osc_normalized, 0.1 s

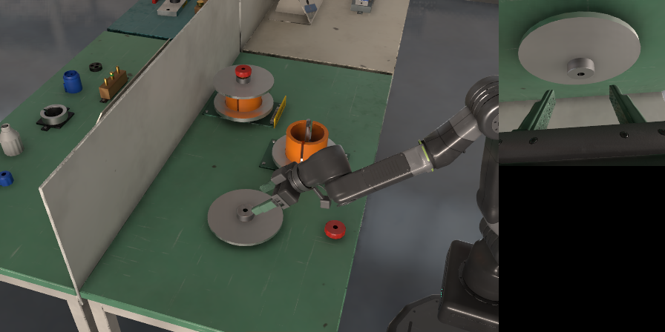R 670 175 92, 72 8 -69, -11 99 0, 72. Base. Camera 339 1075 1033, 28 -70 -66, -93 -37 0

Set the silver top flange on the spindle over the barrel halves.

[0.047, 0.007, -0.059, 0.000, 0.000, 0.000, -0.30, 0.000, 0.000, 0.000]
